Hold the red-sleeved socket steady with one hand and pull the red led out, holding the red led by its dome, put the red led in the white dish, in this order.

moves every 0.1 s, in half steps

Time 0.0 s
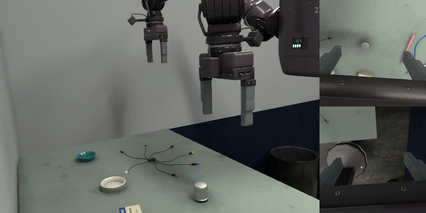C512 R496517519500600500455500589110e560437561 L530541387500600500545500411110e603464381

R504498500500500500460 L504498500500500500460
R504500507498502501460 L503498505497508504460
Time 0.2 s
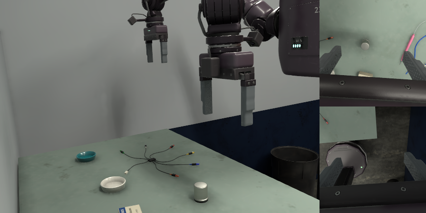C512 R496517519500600500455500589110e560437561 L530541387500600500545500411110e603464381

R503502517496506500460 L502496515493520508460e507482501
R505506538493512499500 L503494530489532513500e512478498
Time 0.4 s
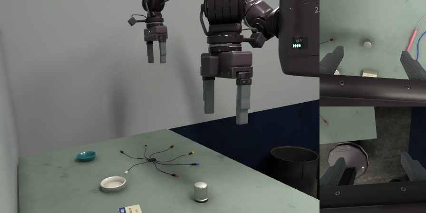C512 R496518522500600498458502591092e560437563 L530541389496600497535498406094e605462380

R506510563488518500460e519518547 L501492543485546518460e516486491
R507516586482526501460e532528565 L498492549481554520460
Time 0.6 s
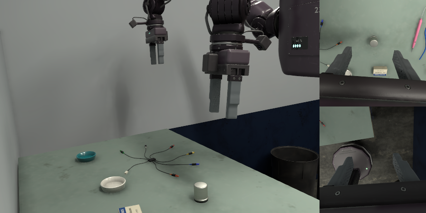C512 R496519530500600492466507594063e563440569 L529540395488599492517494402065e607460379

R506520600480532502460e533552583 L497490552480554522460
R508536601476534498466 L499490551480554522460
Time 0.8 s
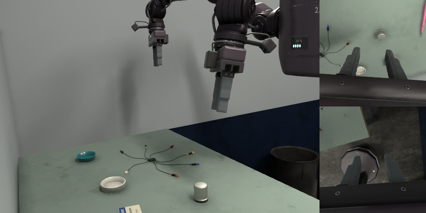C512 R496522542498599483478516596034e567445579 L529539401477597488497486401037e610458378

R512554587471532493500 L496490550481556520471
R520576548469526490500 L496492550481556520500
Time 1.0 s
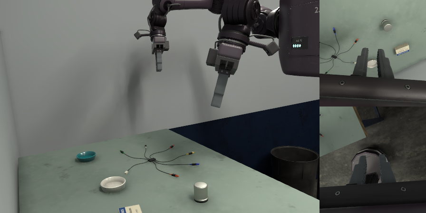C512 R497527549498597475487525596022e571456588 L528539405470594486482480404015e611457377

R529596502467516486500 L496490550482554521500
R532602464469506485500 L498490549482554521500e512488498
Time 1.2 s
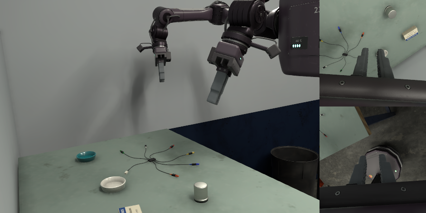C512 R500541549503591459496541591022e572467594 L527537412457589488460469414015e613456376

R532594439473498485500 L499490551482554521500
R529572433480494488500 L500492546483548519500
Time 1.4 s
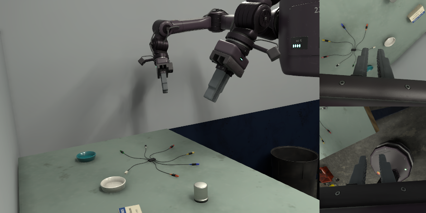C512 R503551541509587451497550587022e570476596 L527536418448585491446459426015e615454376

R523544439487492493500e471598493 L500494537487538514500
R519528444491490496500e471610489 L501494531491532512500
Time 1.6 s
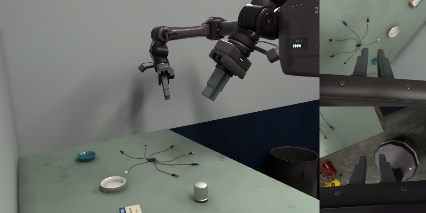C512 R504554536511585448496553585022e568485595 L527536421444583493440454434015e616454375

R519526444493488495500e472582479 L501492531491530512500
R520524429494484497500e467552473 L502492536487534514500
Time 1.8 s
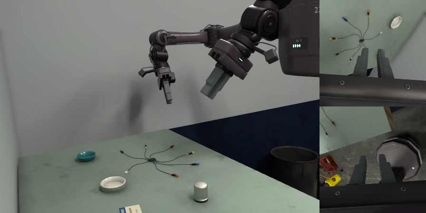C512 R506558528516582446493556583022e565494593 L526535426439579498434448446015e616454375

R519524416494482497500e460546465 L500492541485540515500
R521526406494480497500e453542457 L501492547485546518500
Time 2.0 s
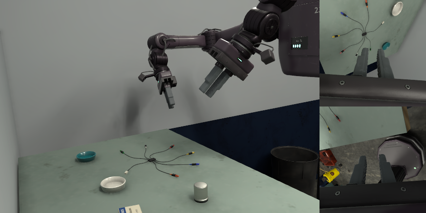C512 R508561518522581445487558580022e561499590 L526534431434575504430441461015e617454375

R524524395496474497500e444536444 L502490552483552519500
R525518390501468502500e436518435 L503490555481554520500
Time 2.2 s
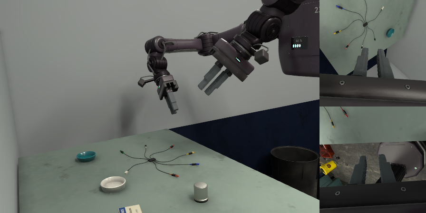C512 R511564506528580447479559578022e555502584 L526533437431571513428433480015e618454374

R527508389506464506500e431500426 L503488558482554521500
R525498392510460510500e429484414 L504488557482556521500
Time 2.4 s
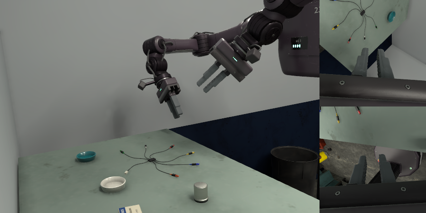C512 R514565494533582454466556575022e548503577 L526532443429566523432427500015e618455373

R522490396513458515500e431468406 L507490558482556521500
R512482411519458522500e437442400 L507490553484550520500
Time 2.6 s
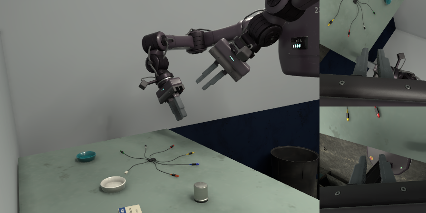C512 R515564483535587465450549571022e540499566 L526531450429563533440422518015e619456373

R495472438527462528500e446418400 L506494543485540515500
R479462462534464536500e462400400 L504494528491526509500
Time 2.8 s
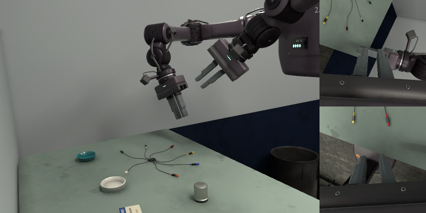C512 R514561477528594480435534568022e535490556 L526531454431561539447421530015e618456373

R468458476536466540500e478394395
R468458484532472537500e493408410 L505498502499502503500
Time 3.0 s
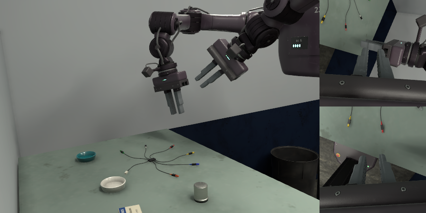C512 R510556474515599495423515562022e532479545 L526531455432561541448421532015e617456373

R475466489526480529500e502434430
R485480494517486518500e504460450
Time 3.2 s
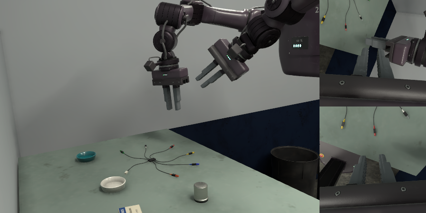C512 R507553473506600505418502557022e532471538 L527531455431560541449420532015e617456373

R496490500
hold
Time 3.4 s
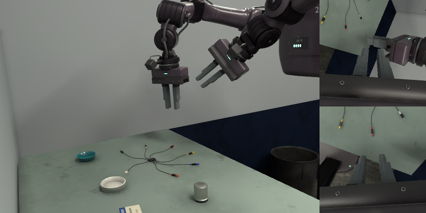C512 R507552473504600506417500556022e533468535 L527531455431560541449420532015e617456373

hold
hold
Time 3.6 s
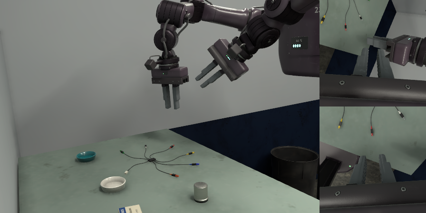C512 R507552474504600506417500556022e533468535 L527531455431560541449420532015e618456373

hold
hold
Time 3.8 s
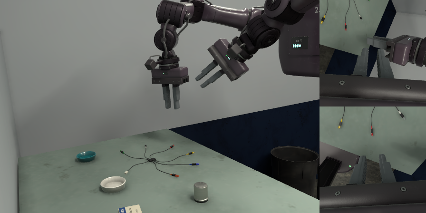C512 R507552473504600506417500556022e533468535 L527531455431560541449420532015e617456373

R506498499 L504498500
R506498499 L504498500
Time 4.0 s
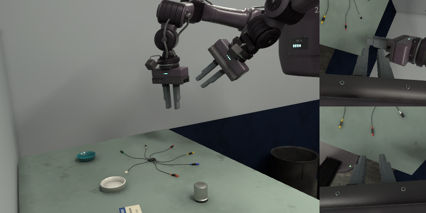C512 R507552473504600506417500556022e533468535 L527531455431560541449420532015e618456373

hold
hold
R503500501 L502500499
